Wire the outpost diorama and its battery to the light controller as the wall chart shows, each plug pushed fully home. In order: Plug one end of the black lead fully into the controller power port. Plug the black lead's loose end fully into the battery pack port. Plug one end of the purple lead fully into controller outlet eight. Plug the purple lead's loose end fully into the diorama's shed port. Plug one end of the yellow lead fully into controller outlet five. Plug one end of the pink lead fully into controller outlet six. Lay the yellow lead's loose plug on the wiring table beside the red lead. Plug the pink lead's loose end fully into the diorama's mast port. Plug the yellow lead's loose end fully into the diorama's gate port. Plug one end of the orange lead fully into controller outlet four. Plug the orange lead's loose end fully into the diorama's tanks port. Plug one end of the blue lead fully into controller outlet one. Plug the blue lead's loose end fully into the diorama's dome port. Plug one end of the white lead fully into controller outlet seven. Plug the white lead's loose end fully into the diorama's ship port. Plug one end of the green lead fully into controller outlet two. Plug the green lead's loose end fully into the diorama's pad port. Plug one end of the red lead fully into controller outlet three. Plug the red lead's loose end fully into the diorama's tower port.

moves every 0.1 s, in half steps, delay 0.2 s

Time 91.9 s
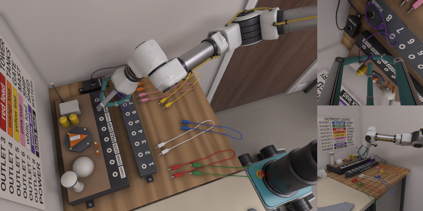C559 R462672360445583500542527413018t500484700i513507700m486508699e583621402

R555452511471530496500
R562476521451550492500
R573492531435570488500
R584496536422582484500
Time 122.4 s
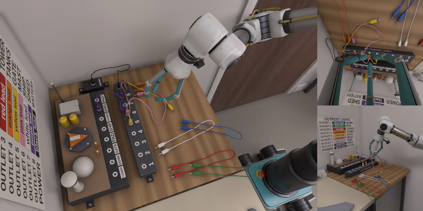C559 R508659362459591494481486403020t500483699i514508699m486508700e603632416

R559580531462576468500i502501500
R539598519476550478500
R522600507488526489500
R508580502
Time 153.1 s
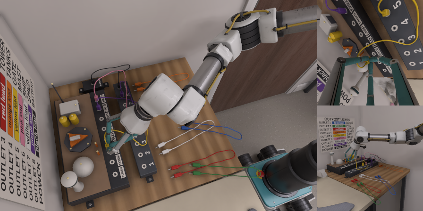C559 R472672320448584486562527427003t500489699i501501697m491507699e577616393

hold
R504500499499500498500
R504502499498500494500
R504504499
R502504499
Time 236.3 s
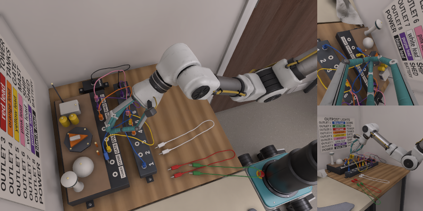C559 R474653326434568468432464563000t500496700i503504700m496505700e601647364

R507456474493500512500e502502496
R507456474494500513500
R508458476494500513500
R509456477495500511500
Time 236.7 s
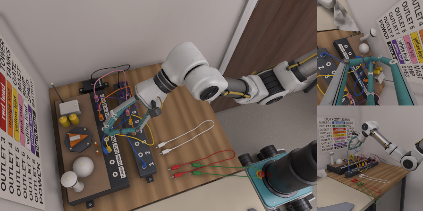C559 R475645321430563466434461564000t500496700i503504700m496505700e602647362

R509456482495500511500
R510454486497502509500
R509454489497504509500
R512454489496506508500
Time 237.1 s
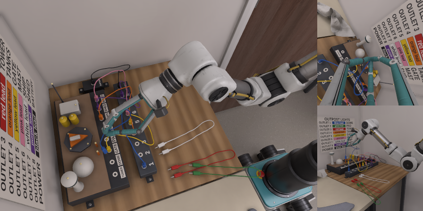C559 R475639318426557464437459566000t500496700i503504700m496505700e603648360

R513454491496506508500
R516458494497508507500
R512462497499508506500
R509474499
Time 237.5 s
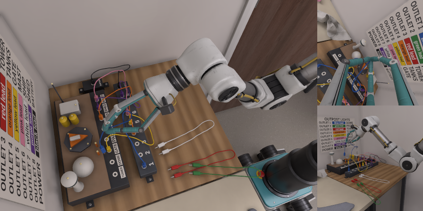C559 R477630316422552465441458569000t500496700i503504700m496505700e603648357

R506484498
R504492499
hold
hold
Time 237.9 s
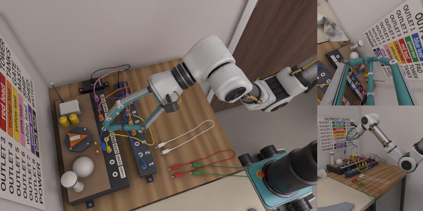C559 R478626316420550467444457571000t500496700i503504700m496505700e603648355

hold
R506496498500502500500
R511494502500504500500
R523492506500512500500
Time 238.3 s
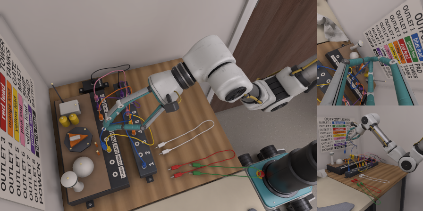C559 R478625316420550468444457571000t500496700i503504700m496505700e603648355

R536488514500518500500
R550486522500526500500
R559486528501532502500
R563490533501538502500
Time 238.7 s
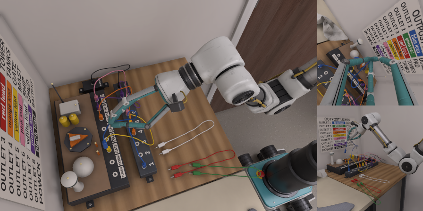C559 R482624318418550474450457575000t500496700i503504700m496505700e606649353

R560492537500540500500e540516473
R557498539500540500500
R554502541502540499500
R550508546502540499500
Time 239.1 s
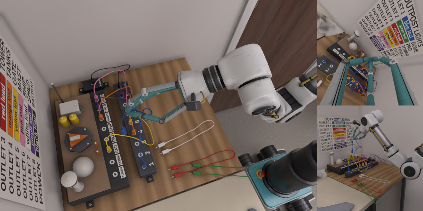C559 R492623326414550493468457584000t500496700i503504700m496505700e613652348

R547514548501542497500
R542520552501542497500
R539524551501540497500
R533528553501536497500e521508498
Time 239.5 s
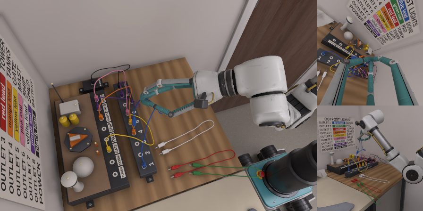C559 R501625336415551514490457590000t500496700i503504700m496505700e620654343

R528532553499534496500e516506502
R523536552499530496500e513506506
R519540550498528497500e515506504
R515546548498526497500e514508507
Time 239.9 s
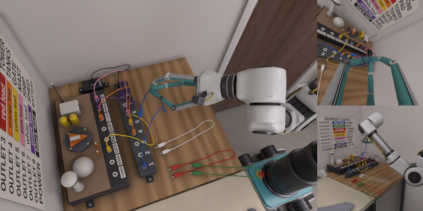C559 R507631347422553533509458590000t500496700i503504700m496505700e624655342

R512552547497524495500
R509562547498520494500
R507564546498518494500
R503560541498514497500
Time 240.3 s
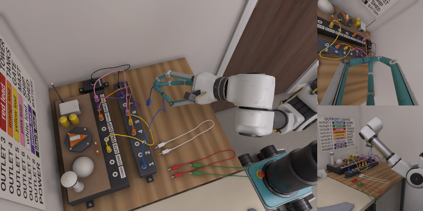C559 R509640357429556543522459589000t500496700i504504700m496505700e627657343

R502552532498512497500
R502536521
R502520511499504498500
R503510505
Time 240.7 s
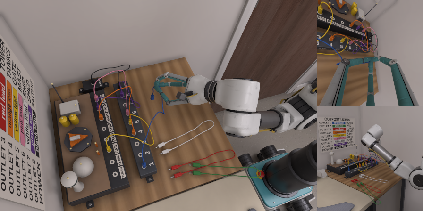C559 R510651364435558548528459587000t500496700i504504700m496505700e630658345

R503510501499500498500e499502510
R507520496498500497500
R512532492498500497500
R526536481498500497500
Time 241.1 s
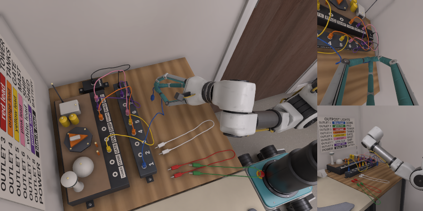C559 R510654365436559549529460587000t500496700i504504700m496505700e631659346

R541532471497500495500
R551528461495500496500
R553528460495500496500
R551532461496500493500e539506501
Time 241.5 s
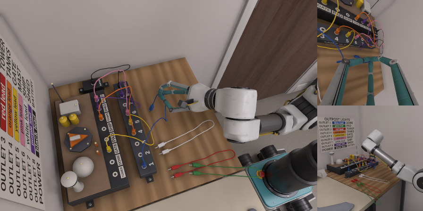C559 R515661362438562548527460588000t500496700i504504700m496505700e636660345

R549534465496500493500e527510523
R546540467494500492500e525510524
R542542470494500492500
R541544468496500493500
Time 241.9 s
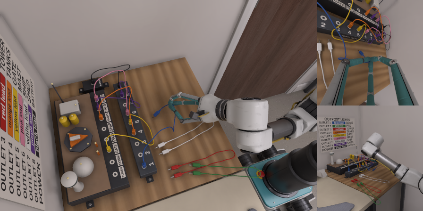C559 R524668355440565546526462589000t500496700i504504700m496505700e643661345

R541544468496500493500
R541548471496500493500
R539548472494500494500e527506516
R537550473494500494500e519508533
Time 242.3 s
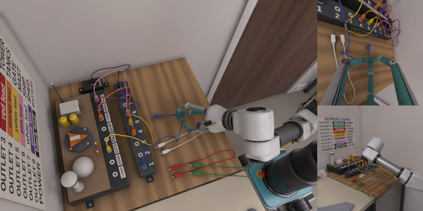C559 R531676349443569544524464590000t500496700i504504700m496505700e650662345

R536550474497500495500e519508528
R531548477496500493500e521502513
R527542480
R519528485
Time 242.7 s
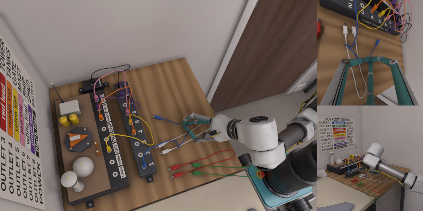C559 R537686345445572542523465591000t500496700i504504700m496505700e654663348

R513518491499500498500
hold
hold
hold
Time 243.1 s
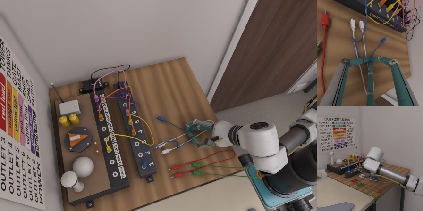C559 R540691342446574541523466591000t500496700i504504700m496505700e658663349

hold
Rt500518492i480487489m520486490
Rt500506496i492494495m508493495
Rt500492498i506502498m495501498
Rt500488499i510505499m490504499
Rt500488500i511506500m489505500
Rm492504501
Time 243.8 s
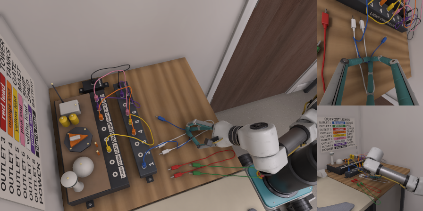C559 R541692342447574541523466591000t500495700i504503700m496504700e658663348

Rt500498501i502501501m498501501
Rt500501500
R502490499
R502478499
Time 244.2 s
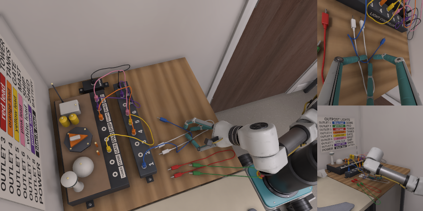C559 R541692342447574541523466591022t500482699i515509699m485509699e658663348

R489468505500496500500
R469462518501488502500
R439470535501480504500
R417484548502472506500e448508563
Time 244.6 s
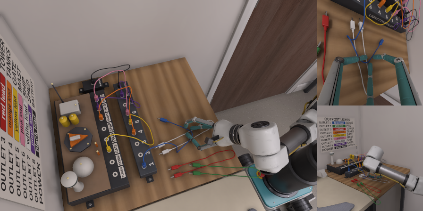C559 R540689342446574540522466592020t500484699i514508700m486508700e657663348

R409494551503470505500e446508574
R417500545503472505500
R440502533502480506500
R469502515501488504500
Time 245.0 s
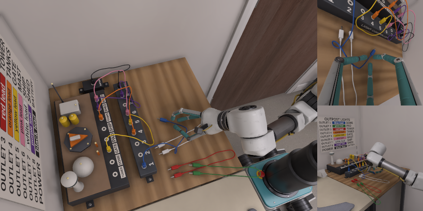C559 R526686349439572533509465593020t500484699i514508700m486508700e649664357

hold
hold
hold
hold
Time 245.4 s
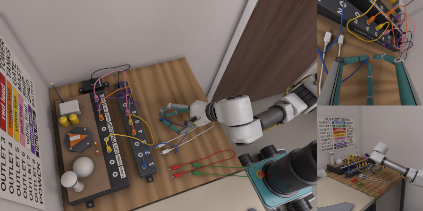C559 R518686353435571528501465594020t500484699i514508700m486508700e645664363

R509508503497486488500
R513518506494474480500
R506522508493476483500
R497522507
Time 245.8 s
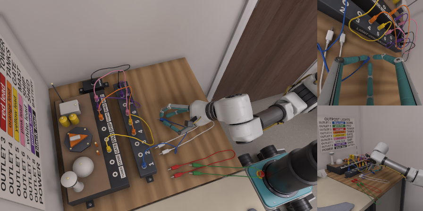C559 R519688353437574524496466594020t500484699i514508700m486508700e645664364

R492516503498496497500
R494510499t500502500i497498500m503498500
R497502499t500504500i495497500m505497500
Rt500504501i495497500
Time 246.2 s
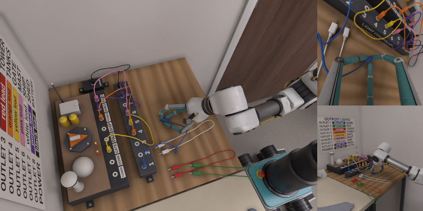C559 R518692354439578517486469594020t500484699i514508700m486508700e644664368

Rt500504501i495497500m505497500
Rt500499500i495497500m500499500
Ri495497499m500499499
Rt500504499i497498499m505496498
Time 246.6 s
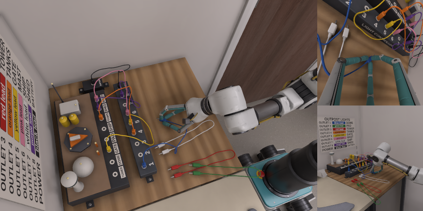C559 R518692354439578517486469594010t500488700i508505700m489507701e644664368

Rt500510497i492496496m511493496
Rt500510497i490495496m512493496
R502492499t500510497i489494495m511492495
R502484499i489494496m512491495
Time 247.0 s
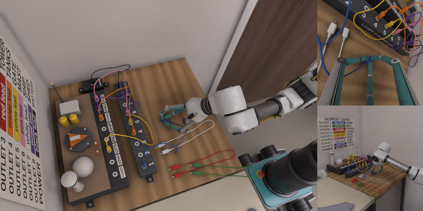C559 R518692354439578517486469594008t500489699i507504699m490507700e644664368

R503470498i491495496e488498503
R503458498i495497498m511490495
R502456499t500507498i497498499m508493497
R502464499
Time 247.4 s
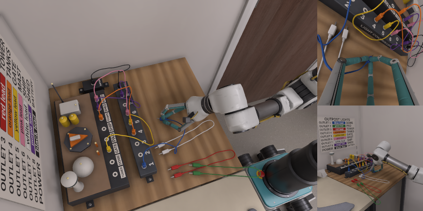C559 R518689354440578517486469594004t500489699i503501698m491507700e643664367

R502476499
hold
hold
hold
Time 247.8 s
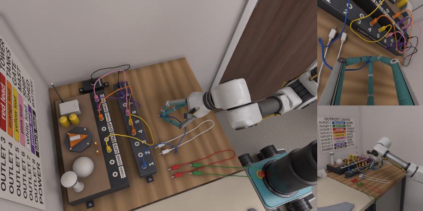C559 R518683354439578517486469594005t500489699i503502698m491508700e641663367

R503478498t500508497i495497498m511491495
R503454498t500510496i492496496m513490494
R499420496503494498500e457492497
R494396492507486496500m513490494e435486500
R487390487514472493500i493496497e417478509
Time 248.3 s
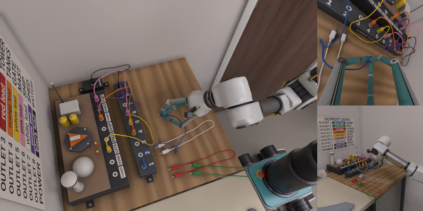C559 R518680354439578517486469594004t500490699i503502698m491508700e640663366

R481402482519456489500e412474520
R473436474527438487500m513489494e418470543
R466466467532422486500e424470560
R460488462537410487500t500511496i491495496m515488493e433466573
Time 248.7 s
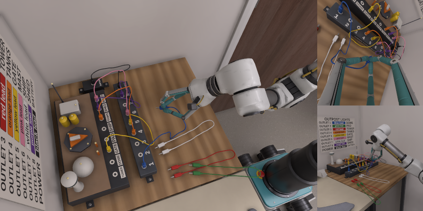C559 R516663352440579513470463588003t500490699i502501697m491508700e627660367

R456494459539402491500t500512496m516488493
R455496458543398496500t500513495i489494495m518487491
R457496457543398500500t500514495i488493495m518486491
R457496457543398503500
